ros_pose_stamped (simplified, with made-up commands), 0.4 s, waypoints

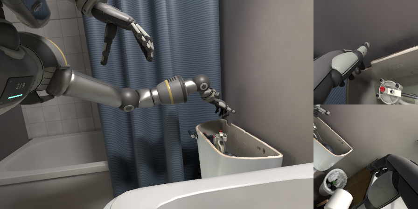R 525 28 1037, 0 0 -100, 100 0 0, 81, tips 13 -10 103, 18 89 104, 3 90 105, -11 90 102, -24 88 86. L 889 412 751, -1 1 -100, -88 -47 0, 0, tips 54 -80 67, 19 -67 88, 4 -70 93, -11 -66 89, -26 -57 77. Camera 545 -427 1017, 8 98 -19, 99 -10 -10
right_pose: {position: {x: 0.5247, y: 0.0279, z: 1.0369}, orientation: {x: -0.707, y: -0.707, z: 0.000, w: 0.000}}
right_gripper: {position: 0.0806}
right_thumb: {thumb_x: 0.0125, thumb_y: -0.0103, thumb_z: 0.1033}
right_index: {index_x: 0.0178, index_y: 0.0890, index_z: 0.1043}
right_middle: {middle_x: 0.0033, middle_y: 0.0896, middle_z: 0.1053}
right_ring: {ring_x: -0.0106, ring_y: 0.0899, ring_z: 0.1022}
right_little: {little_x: -0.0237, little_y: 0.0878, little_z: 0.0858}
left_pose: {position: {x: 0.8893, y: 0.4118, z: 0.7507}, orientation: {x: -0.857, y: 0.516, z: 0.005, w: 0.003}}
left_gripper: {position: 0.0000}
left_thumb: {thumb_x: 0.0545, thumb_y: -0.0799, thumb_z: 0.0670}
left_index: {index_x: 0.0193, index_y: -0.0671, index_z: 0.0885}
left_middle: {middle_x: 0.0045, middle_y: -0.0704, middle_z: 0.0934}
left_ring: {ring_x: -0.0113, ring_y: -0.0657, ring_z: 0.0889}
left_little: {little_x: -0.0263, little_y: -0.0571, little_z: 0.0766}

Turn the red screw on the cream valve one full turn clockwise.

right_pose: {position: {x: 0.5246, y: 0.0280, z: 1.0371}, orientation: {x: -0.707, y: -0.707, z: 0.000, w: 0.000}}
left_pose: {position: {x: 0.8891, y: 0.4112, z: 0.7505}, orientation: {x: -0.857, y: 0.516, z: 0.005, w: 0.003}}
left_gripper: {position: 0.0470}
left_thumb: {thumb_x: 0.0271, thumb_y: 0.0014, thumb_z: 0.1045}
left_index: {index_x: 0.0135, index_y: -0.0875, index_z: 0.1041}
left_middle: {middle_x: 0.0047, middle_y: -0.0386, middle_z: 0.0676}
left_ring: {ring_x: -0.0087, ring_y: -0.0355, ring_z: 0.0633}
left_little: {little_x: -0.0202, little_y: -0.0355, little_z: 0.0598}
